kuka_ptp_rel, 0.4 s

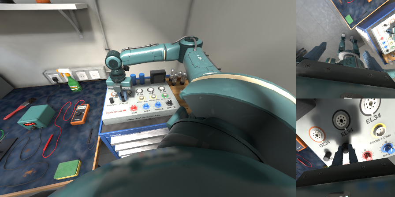R joints 96 58 -100 108 91 -85 102, 439 -270 82, 0 0 -100, -80 -60 0, 17. L joints 162 21 -125 74 -28 110 -137, 360 142 490, 0 0 -100, 0 -100 0, 110. Torso joints 487. Base. Head -49 44. Camera 83 -62 458, 46 -54 -70, -76 -65 0

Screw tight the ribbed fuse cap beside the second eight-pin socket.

R: PTP_REL {A1 -0.02, A2 0.28, A3 0.46, A4 -0.02, A5 0.10, A6 -0.13, A7 47.03}
R: GRIP(13.1)
L: PTP_REL {A1 -0.14, A2 -0.29, A3 0.13, A4 -0.82, A5 -0.01, A6 0.51, A7 -0.16}
SET_torso({t1 -2.8})
